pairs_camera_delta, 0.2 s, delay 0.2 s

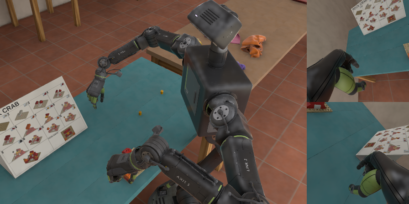R -295 8 1642, -4 76 65, -42 57 -70, 29, tips 15 16 124, 15 78 126, 6 43 74, -10 40 66, -21 39 59. L -100 244 983, -4 75 66, 95 22 -20, 25, tips 14 -19 124, 15 -75 125, 6 -43 74, -10 -40 66, -21 -39 60. Base. Camera 1164, 4 -76 -65

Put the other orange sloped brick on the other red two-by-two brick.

R: position x=-41 y=-49 z=+76 rotation rx=+0.0 ry=+9.3 rz=+7.8 grip=+1 thumb thumb_x=-1 thumb_y=-1 thumb_z=+0 index index_x=+0 index_y=+0 index_z=+0 middle middle_x=+0 middle_y=+0 middle_z=+0 ring ring_x=+0 ring_y=+0 ring_z=+0 little little_x=+0 little_y=+0 little_z=-1 | L: position x=+0 y=+0 z=+0 grip=-1 thumb thumb_x=+0 thumb_y=+0 thumb_z=+0 index index_x=+0 index_y=+0 index_z=+0 middle middle_x=+0 middle_y=-1 middle_z=+0 ring ring_x=+0 ring_y=+0 ring_z=+0 little little_x=+0 little_y=+0 little_z=-1 | base forward=+0 left=+0 turn_left=+0.0
